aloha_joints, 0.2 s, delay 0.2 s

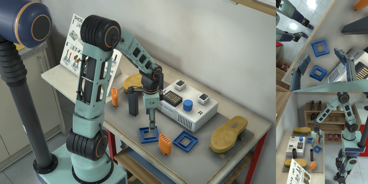R joints -20 18 -13 129 8 34 41, 388 58 107, 0 1 -100, 63 77 1, 98. Torso joints 452. Base. Camera -342 -641 1187, 51 54 -67, 71 -71 -3
[-0.353, 0.312, -0.223, 2.254, 0.142, 0.585, 0.708, 0.71, 0.452, 0.000, 0.000, 0.000]

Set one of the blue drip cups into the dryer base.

[-0.338, 0.381, -0.195, 2.298, 0.157, 0.471, 0.660, 0.73, 0.452, 0.000, 0.000, 0.000]
